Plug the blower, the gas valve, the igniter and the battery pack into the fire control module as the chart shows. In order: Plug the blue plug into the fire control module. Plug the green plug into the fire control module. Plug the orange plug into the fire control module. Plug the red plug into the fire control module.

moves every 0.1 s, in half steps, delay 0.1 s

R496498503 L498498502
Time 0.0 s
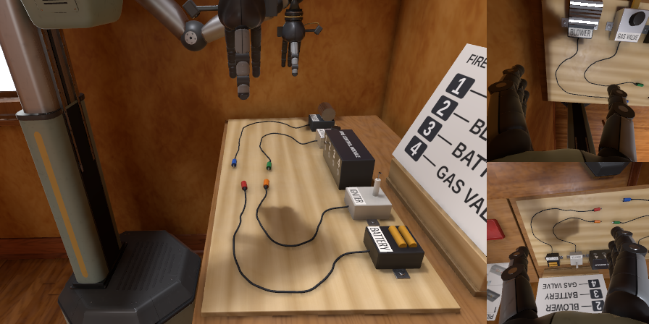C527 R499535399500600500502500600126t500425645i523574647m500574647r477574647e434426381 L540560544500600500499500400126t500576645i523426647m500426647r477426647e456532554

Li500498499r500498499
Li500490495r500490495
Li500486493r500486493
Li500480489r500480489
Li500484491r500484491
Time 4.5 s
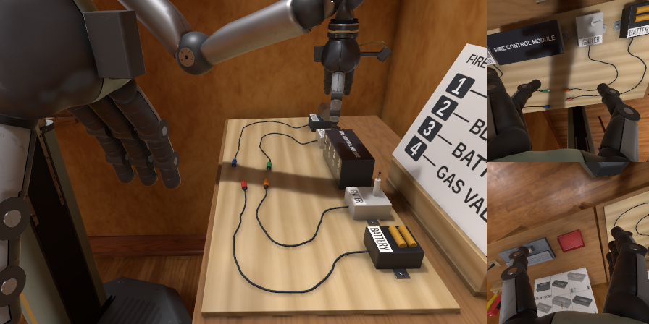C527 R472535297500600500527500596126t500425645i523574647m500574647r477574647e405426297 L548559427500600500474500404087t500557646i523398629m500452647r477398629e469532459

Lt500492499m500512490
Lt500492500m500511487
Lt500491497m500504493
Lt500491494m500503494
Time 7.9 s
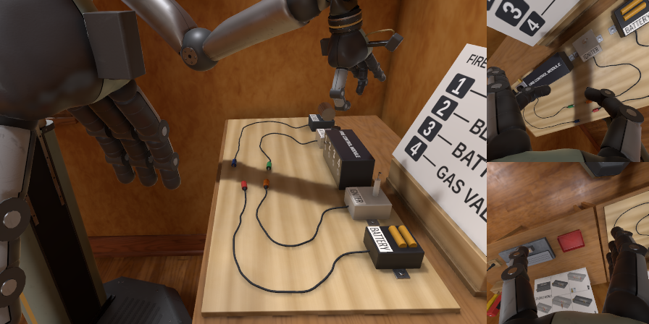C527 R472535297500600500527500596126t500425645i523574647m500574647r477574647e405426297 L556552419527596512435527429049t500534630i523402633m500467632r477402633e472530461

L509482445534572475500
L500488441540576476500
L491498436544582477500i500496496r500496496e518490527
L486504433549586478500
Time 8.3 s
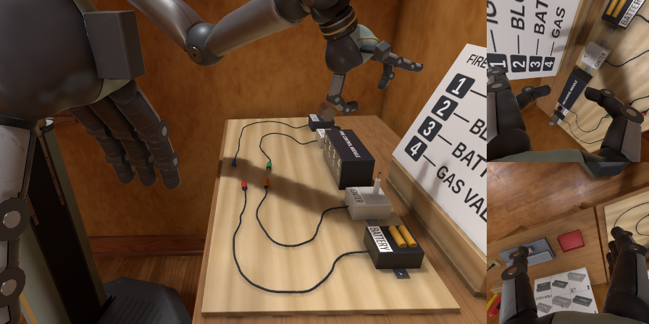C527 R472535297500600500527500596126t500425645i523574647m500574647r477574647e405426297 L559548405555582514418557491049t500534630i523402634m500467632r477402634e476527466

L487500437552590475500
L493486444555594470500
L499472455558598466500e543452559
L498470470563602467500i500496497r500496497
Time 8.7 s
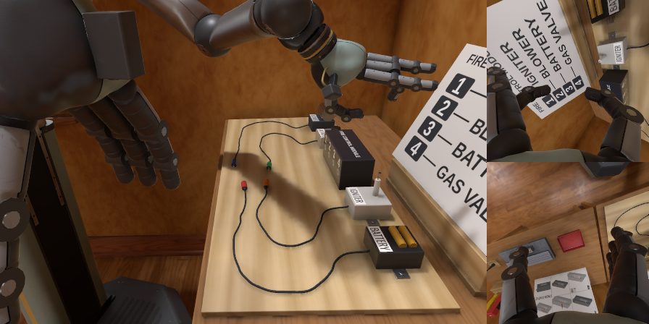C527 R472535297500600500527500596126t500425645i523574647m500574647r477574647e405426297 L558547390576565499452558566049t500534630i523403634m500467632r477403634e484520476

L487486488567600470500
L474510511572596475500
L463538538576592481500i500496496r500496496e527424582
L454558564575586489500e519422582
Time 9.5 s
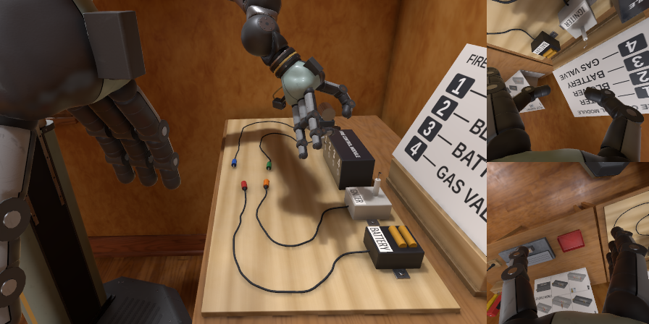C527 R472535297499600500527500596126t500425645i523574647m500574647r477574647e405426297 L541564410558573465575469559049t500534630i523398630m500467632r477398630e492488512

L418566649552554524500e483444565
L413554644544548526500e478454562
L409544637537544529500e475462558
L409532625528538529500e473466548
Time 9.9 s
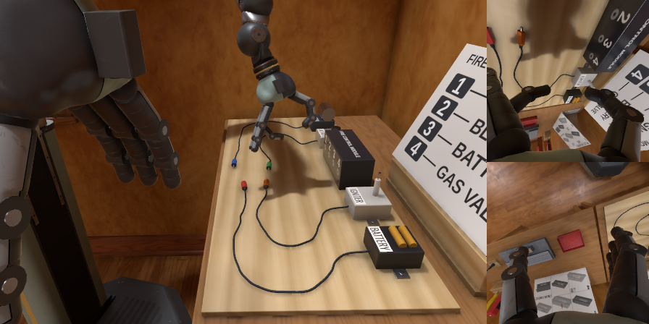C527 R472535297499600500527500596126t500425645i523574647m500574647r477574647e405426297 L522579442532592477595470512049t500534630i523398629m500467632r477398629e486478527

L412522608522530528500e476468544
L418514590516526527500e478474533
L427508574511522526500e481480526
L438504557508516521500e484490520
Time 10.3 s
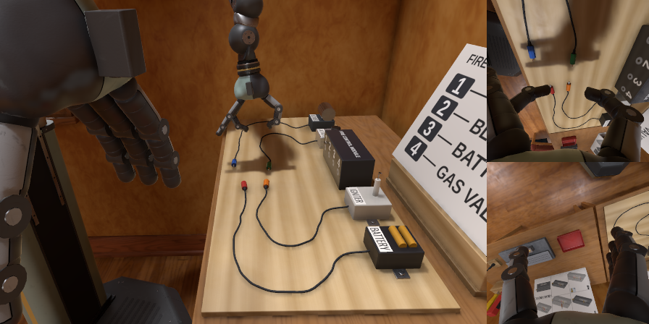C527 R472535297500600500527500596126t500425645i523574647m500574647r477574647e405426297 L504584463510599486599488488049t500534630i523398629m500467632r477398629e482473534

L450502543507512515500e489492517
L465500528504508511500e495494507
L480498514
L493498506500502502500
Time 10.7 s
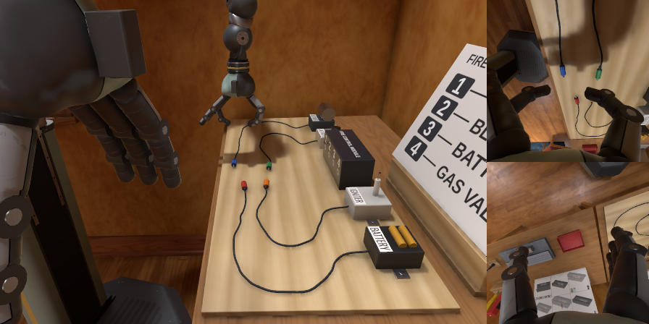C527 R472535297500600500527501596126t500425645i523574647m500574647r477574647e405426297 L492585473496599490597502478049t500534630i523398629m500467632r477398629e478471539

hold
hold
hold
hold
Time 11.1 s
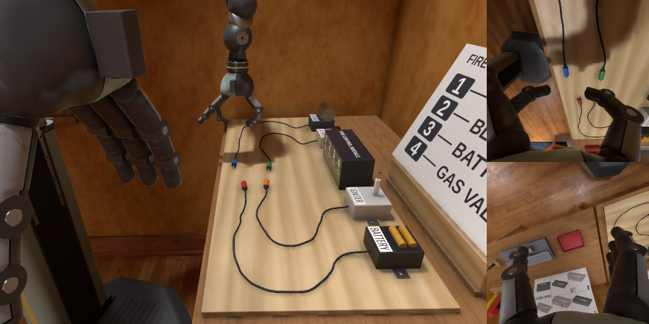C527 R472535297499600500527501596126t500425645i523574647m500574647r477574647e405426297 L492585473495599490597503477049t500534630i523398629m500467632r477398629e478471539

hold
L498500498
L500500498
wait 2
L498502498
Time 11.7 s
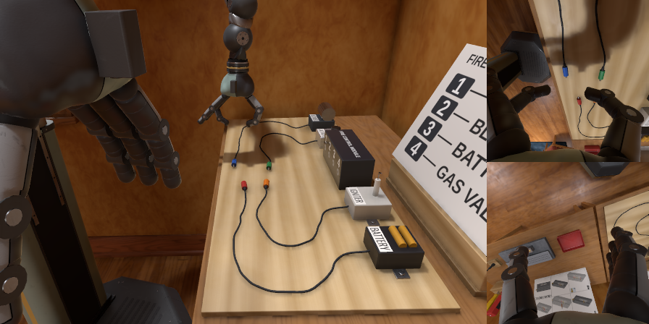C527 R472535297499600500527501596126t500425645i523574647m500574647r477574647e405426297 L492585473495599491597503477049t500534630i523398629m500467632r477398629e478471538

L494516493
L493532487e510530488
L494548483
L494558483
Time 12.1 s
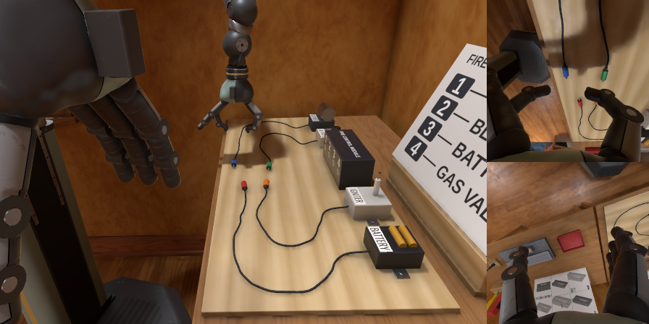C527 R472535297500600500527501596126t500425645i523574647m500574647r477574647e405426297 L491592470495599491597503477049t500534630i523398629m500467632r477398629e480476535

L495554487
L494546493
L495534497
L498520498
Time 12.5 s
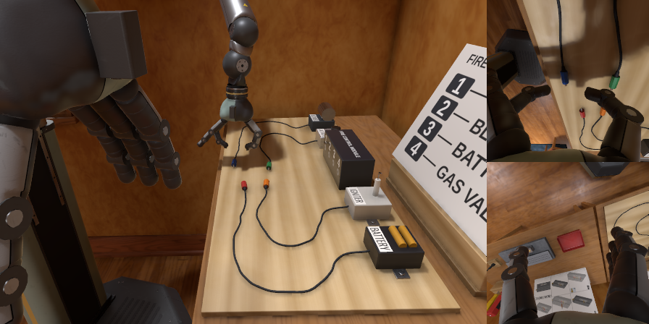C527 R472535297499600500527500596126t500425645i523574647m500574647r477574647e405426297 L491602468495599491597503477049t500534630i523398629m500467632r477398629e483482531

L498508500
hold
hold
hold
L495504505t500497499m500503499
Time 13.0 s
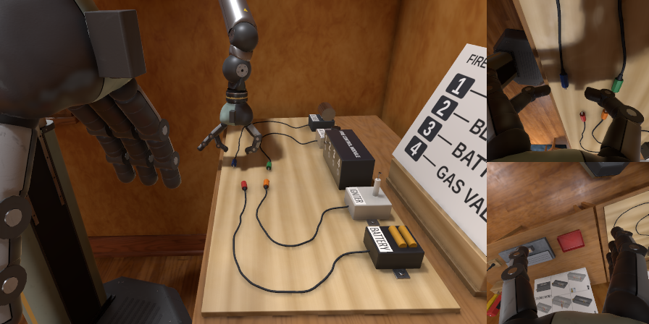C527 R472535297500600500527500596126t500425645i523574647m500574647r477574647e405426297 L491603468495599491597503477049t500534630i523398629m500467632r477398629e483483531

L492510510t500496499m500505499
L490516512500502500500
L490520512t500497499m500503499
L492522510500502500500m500505499e493522504
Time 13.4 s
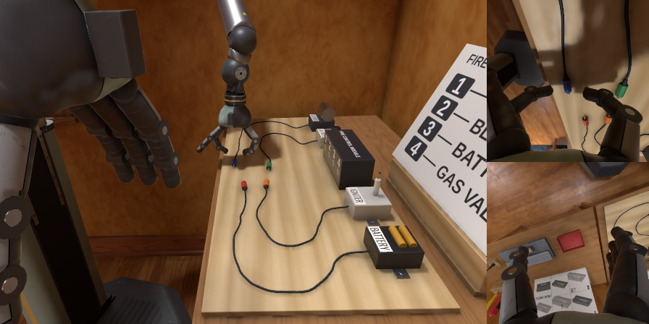C527 R472535297499600500527501596126t500425645i523574647m500574647r477574647e405426297 L489607470495599491597503476041t500531629i523398629m500471631r477398629e482485532

L493520507500504500500t500495499m500505499e493522504
L495518505t500496499e496516501
L496512503t500491497i500504503m500511495r500504503
L496508501t500498500i500500499m500501500r500500499
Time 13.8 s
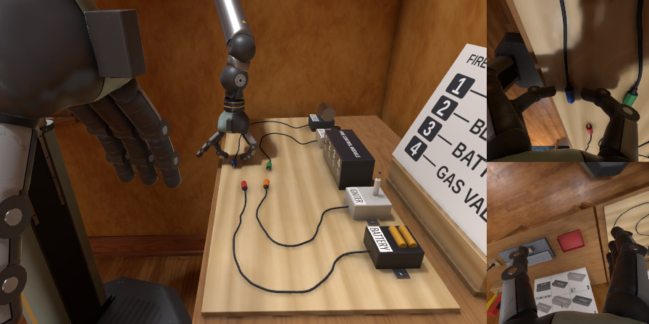C527 R472535297499600500527501596126t500425645i523574647m500574647r477574647e405426297 L488611471495599491597503475031t500526628i523398630m500477630r477398630e481488532

L498506500t500499500i500501500m500504499r500501500
Lt500501502i500497498m500496503r500497498
Li500499500r500499500
Li500499499r500499499
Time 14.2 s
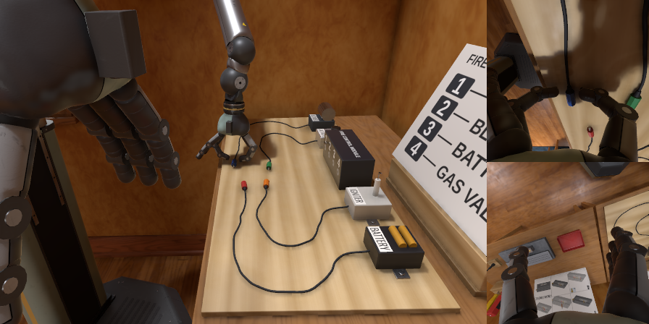C527 R472535297499600500527501596126t500425645i523574647m500574647r477574647e405426297 L488612471495599491597503475029t500525629i523397629m500478630r477397629e481489532

hold
hold
L500502500
L500504500i500499500r500499500
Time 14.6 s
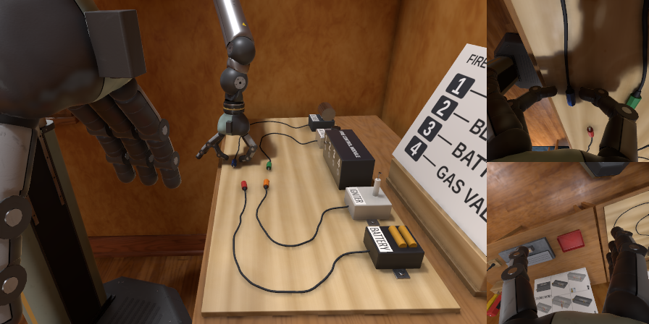C527 R472535297499600500527501596126t500425645i523574647m500574647r477574647e405426297 L488612471495599491597503475030t500525629i523398629m500477631r477398629e481489532

L498502500
hold
hold
L498502502
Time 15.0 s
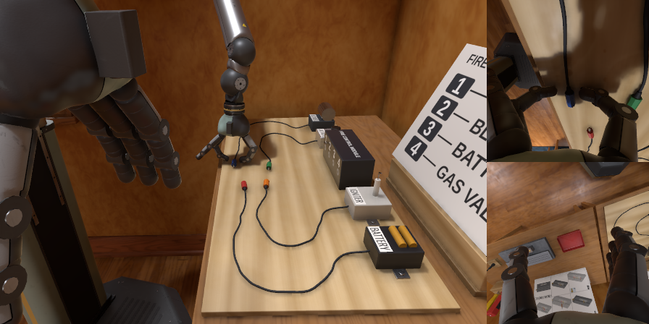C527 R472535297499600500527501596126t500425645i523574647m500574647r477574647e405426297 L488613471495599491597503475031t500525629i523397629m500477631r477397629e481489531

L498504502
L498502500
hold
hold
L498500498t500496500m500504500
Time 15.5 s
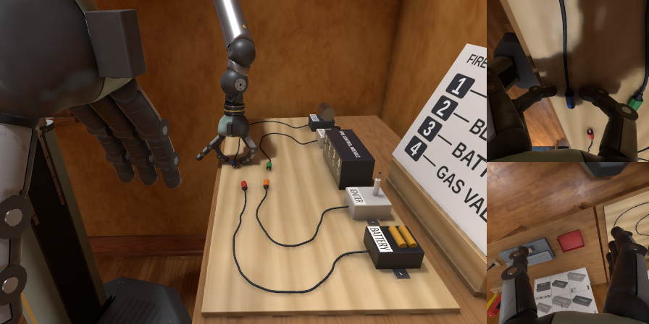C527 R472535297499600500527501596126t500425645i523574647m500574647r477574647e405426297 L489613471495599491597503475031t500525629i523397629m500477631r477397629e481490531

Lt500495500m500505500
Lm500505500
Lt500496500m500505500
L498498500m500505500
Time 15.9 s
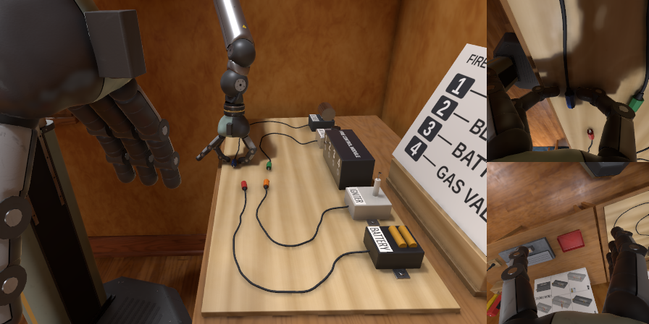C527 R472535297499600500527500596126t500425645i523574647m500574647r477574647e405426297 L488613471495599491597503475021t500521629i523397629m500482631r477397629e481490531

Lt500497500m500505500
Lt500497500m500505500
L498498500t500496500m500505500
L498488500t500496500m500505500
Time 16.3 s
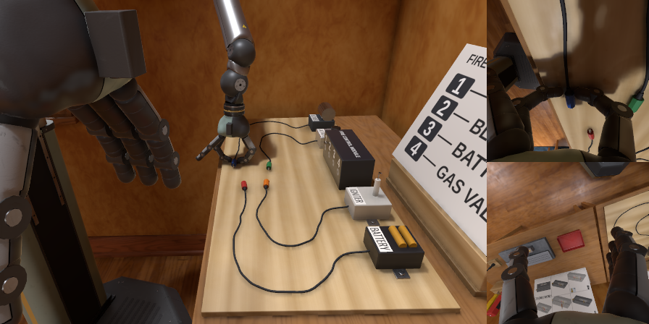C527 R472535297499600500527501596126t500425645i523574647m500574647r477574647e405426297 L488613471495599491597503475012t500518630i523397629m500488631r477397629e481490531

L500474500500498500500t500496500m500506500
L510452498500482500500t500495499m500506499
L519432494500464498500t500496497i500501501m500507496r500501501
L536428489500450498500t500489492i500503503m500518486r500503503
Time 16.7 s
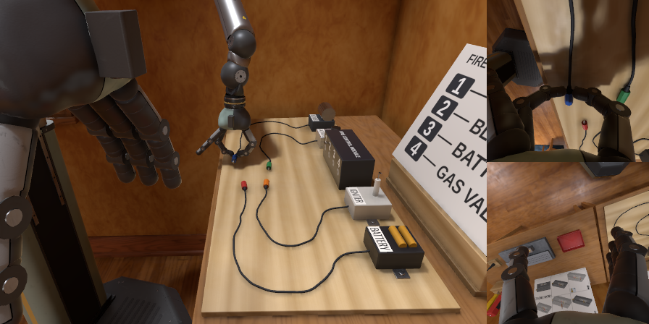C527 R472535297499600500527501596126t500425645i523574647m500574647r477574647e405426297 L491603470497599490599502488008t500516630i523397629m500490632r477397629e480485535

L552438483500442500500t500482486i500506505m500528475r500506505
L561456479500438500500t500480484i500508506m500530472r500508506e517482482
L565474479500438500500t500478483i500507505m500532472r500507505e523492471
L567486478502438500500t500477482i500506505m500531475r500506505e524502467
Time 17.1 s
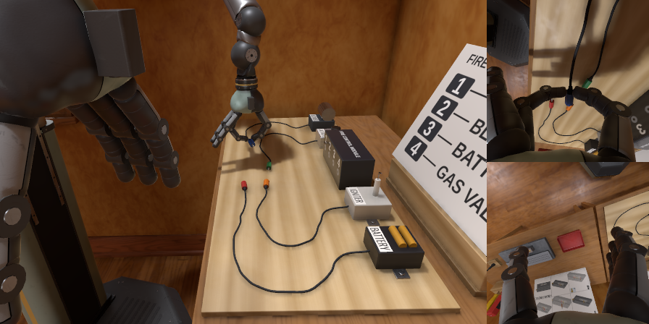C527 R472535297499600500527501596126t500425645i523574647m500574647r477574647e405426297 L504594466501599490594502533007t500517631i523405635m500492629r477405635e482482532

L567494478502438498500t500476481i500507504m500529477r500507504e525506462
L565500479500438498500t500480486i500507504m500523483r500507504
L565504479500438498500i500504503r500504503
L552506483500450500500m500524481
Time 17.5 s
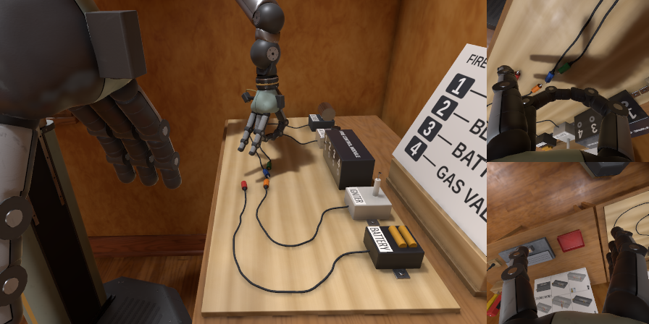C527 R472535297500600500527501596126t500425645i523574647m500574647r477574647e405426297 L519594461506600492569501572000t500510628i523415642m500498627r477415642e487484524

L527502491500474498500t500481486m500526479
L504500499
hold
Lt500482486i500502501m500524480r500502501
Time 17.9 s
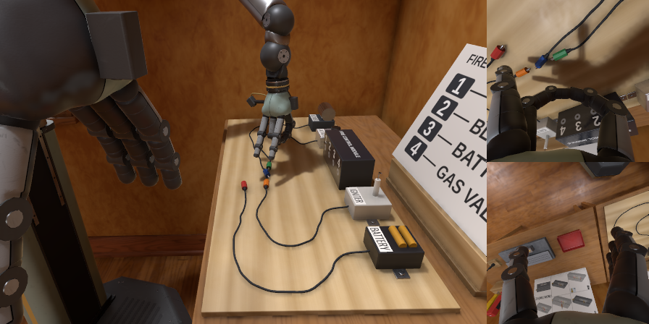C527 R472535297500600500527500596126t500425645i523574647m500574647r477574647e404426297 L523594460508599493560501580000t500510628i523411640m500499628r477411640e488485522

L489500498500512500500t500487489i500499499m500518485r500499499
L476504493500530500500t500500497i500495496m500500496r500495496
L467506488500548500500t500512500i500491494m500482502r500491494
L465508489498560500500t500516502i500487490m500477504r500487490
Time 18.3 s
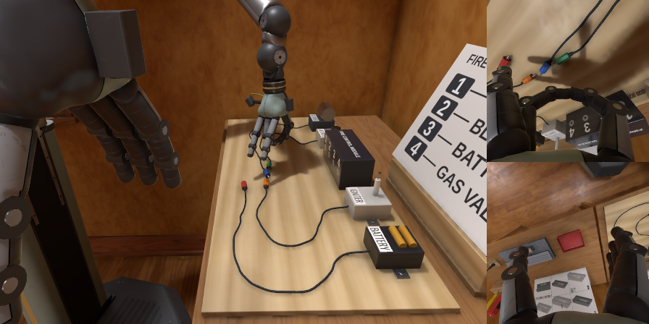C527 R472535297499600500527500596126t500425645i523574647m500574647r477574647e405426297 L518595459506599492576501565000t500512628i523408638m500496626r477408638e488485522

L467512488498564502500
L467514490500566502500t500508501i500493494m500489502r500493494
L469520490500564500500m500497500e511496482
L471528490500564500500t500500499
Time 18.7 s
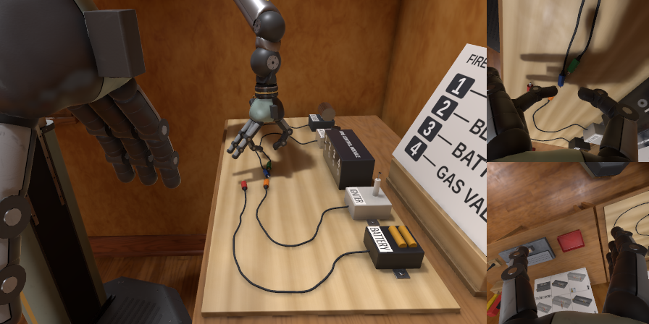C527 R472535297500600500527501596126t500425645i523574647m500574647r477574647e405426297 L512598456501599490596502528030t500524629i523399630m500477631r477399630e488485522

L478528492500548502500m500501500
L487524497500522502500t500499500
L494516501498506500500m500501500
hold
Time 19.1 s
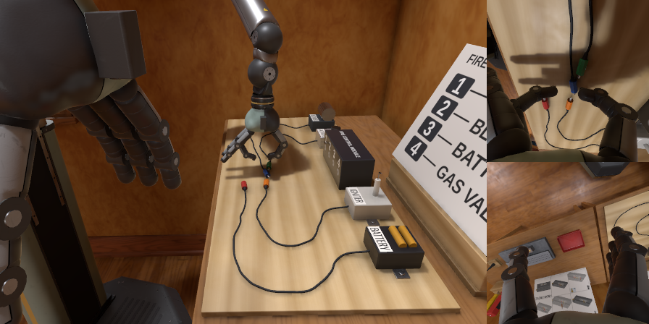C527 R472535297499600500527500596126t500425645i523574647m500574647r477574647e404426297 L508604455497599490600503499029t500524629i523398629m500478631r477398629e490486517

Lt500499500m500501500
hold
Lm500501500
L502508500
L508520498
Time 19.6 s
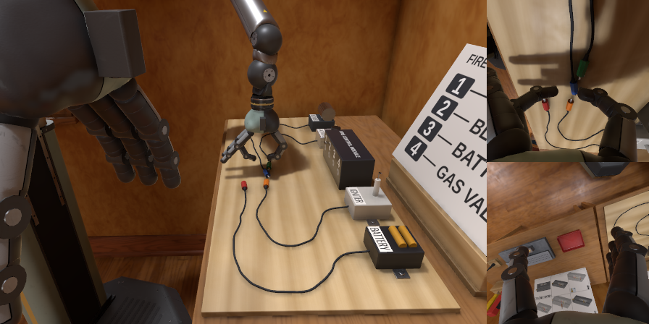C527 R472535297500600500527500596126t500425645i523574647m500574647r477574647e404426297 L508604455497599489600503499027t500523629i523398629m500479630r477398629e490487517

L508526500500502500500
L506524499
L500520500
L498514502
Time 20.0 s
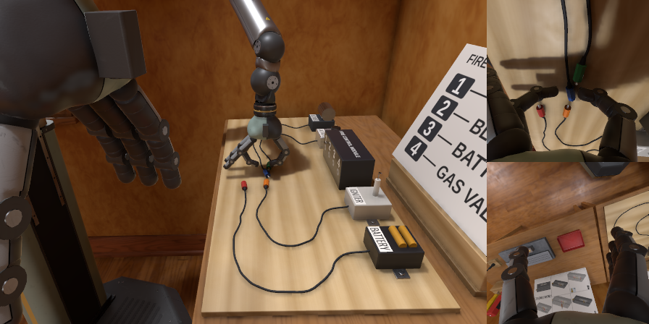C527 R472535297499600500527500596126t500425645i523574647m500574647r477574647e404426297 L510610454497599489600503498027t500523629i523398629m500479630r477398629e490490515

L498506500
L498502500
hold
hold
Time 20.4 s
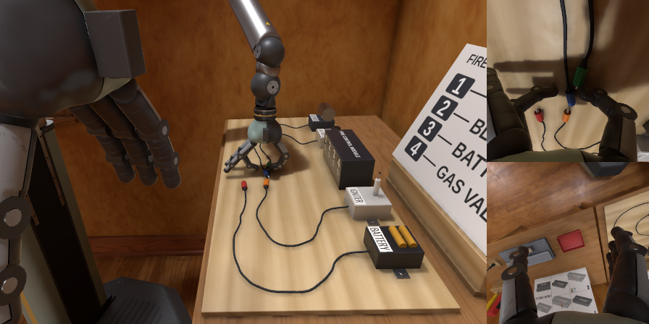C527 R472535297500600500527500596126t500425645i523574647m500574647r477574647e404426297 L510612455497599489600503499027t500523629i523398629m500479630r477398629e490491514

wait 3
L498498502
hold
hold
L498502502
L498504502
L498502500
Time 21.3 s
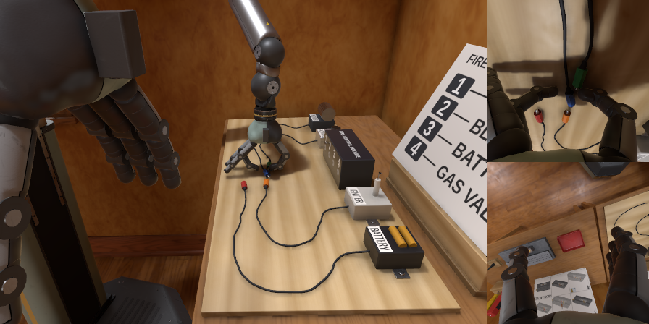C527 R472535297499600500527500596126t500425645i523574647m500574647r477574647e404426297 L510612455497599489600503499027t500523629i523398629m500479630r477398629e490491515

hold
hold
hold
L498502502
L498504502
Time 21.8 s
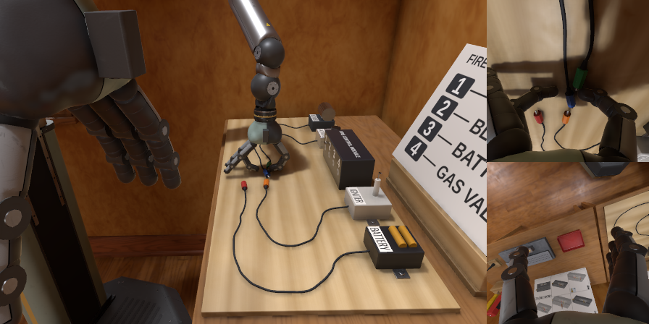C527 R472535297499600500527500596126t500425645i523574647m500574647r477574647e404426297 L510613455497599489600503499027t500523629i523398629m500479630r477398629e490491514

hold
hold
hold
L499500496t500497500m500503500
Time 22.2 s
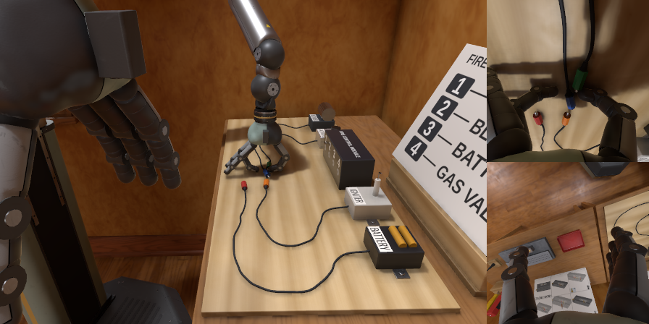C527 R472535297499600500527500596126t500425645i523574647m500574647r477574647e404426297 L510613455497599489600503499027t500523629i523398629m500479630r477398629e490492514

L501502494t500496500m500505500
L499502496t500496500
Lt500496500m500505500
Lm500505500
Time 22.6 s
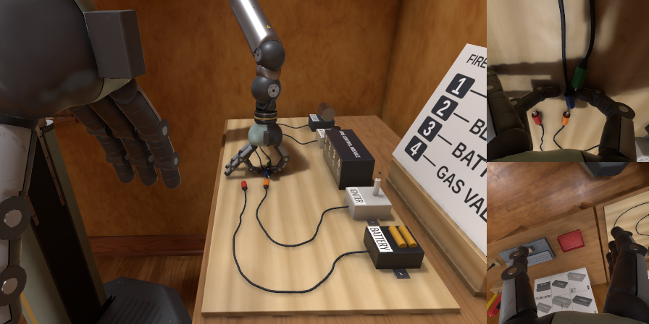C527 R472535297500600500527500596126t500425645i523574647m500574647r477574647e404426297 L510614454497599489600503499019t500520629i523398629m500483630r477398629e490492513

Lt500497500m500505500
Lt500497500m500505500
Lt500496500m500505500
Lt500496500m500505500
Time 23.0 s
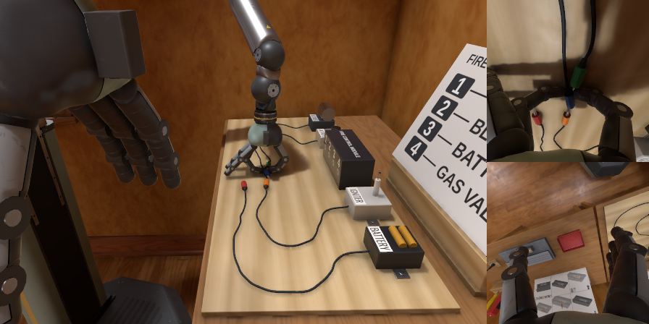C527 R472535297500600500527500596126t500425645i523574647m500574647r477574647e404426297 L510613454497599489600503499011t500517629i523398629m500488631r477398629e490492513

Lt500501500m500501499
Lt500493495i500503502m500513491r500503502
Lt500486490i500506505m500523481r500506505
Lt500481487i500506505m500528476r500506505
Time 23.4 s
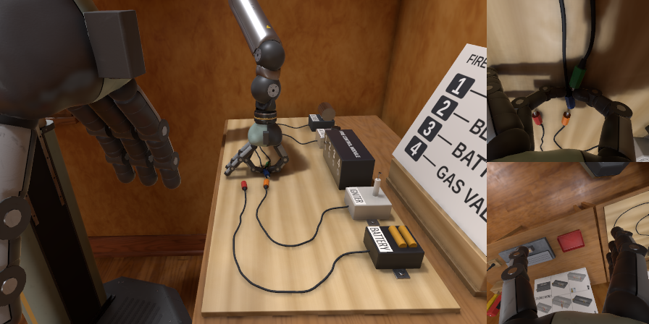C527 R472535297500600500527500596126t500425645i523574647m500574647r477574647e404426297 L510614454497599489600503499007t500516628i523399631m500491629r477399631e490492513

Lt500484491i500506505m500524483r500506505
Lt500488494i500506505m500518488r500506505
Li500506505r500507505
Lt500487493i500506505m500520487r500507504
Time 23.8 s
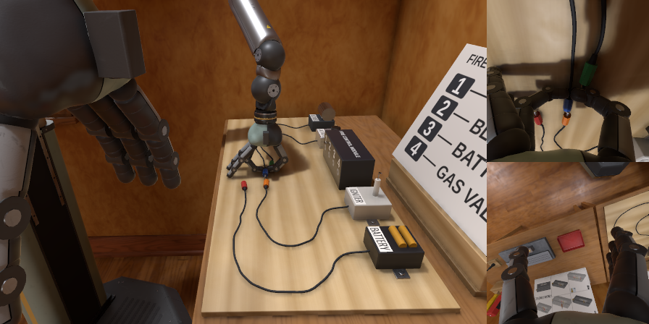C527 R472535297500600500527500596126t500425645i523574647m500574647r477574647e404426297 L510613454496599489600503499001t500513627i523402633m500494628r477406636e490492513

Lt500485491i500506505m500523483r500506504
Lt500483489i500507505m500526480r500507504
Lt500481488i500507505m500527478r500505503
L501488504t500485491i500506504m500522483r500503501
L500470508t500497498i500499500m500506494r500496497
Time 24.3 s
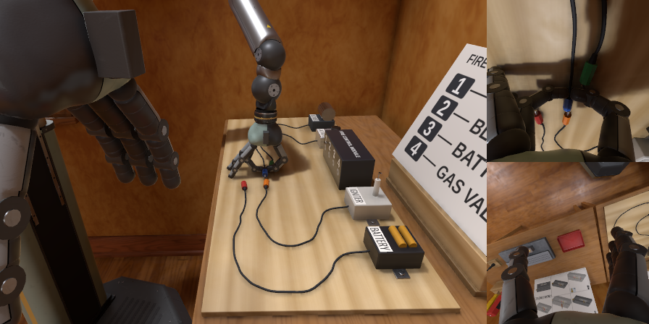C527 R472535297500600500527500596126t500425645i523574647m500574647r477574647e405426297 L510613454496599489600504498000t500512627i523404635m500494628r477411639e490492513

L497460513t500508502i500492493m500489501r500487491
L495456515t500511502i500490492m500485502r500485489
L497470513t500512501m500483502r500490492
L497488507t500507501i500496497m500490502
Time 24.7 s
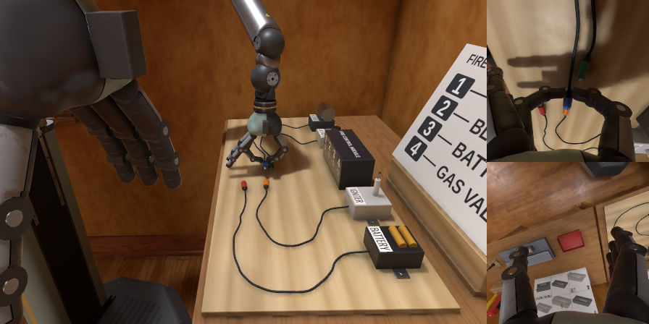C527 R472535297499600500527500596126t500425645i523574647m500574647r477574647e404426297 L510606456497599489600503499011t500516628i523401632m500487629r477402633e489488518

Lt500503500m500497500
hold
Lm500501500
L499504496500504500500
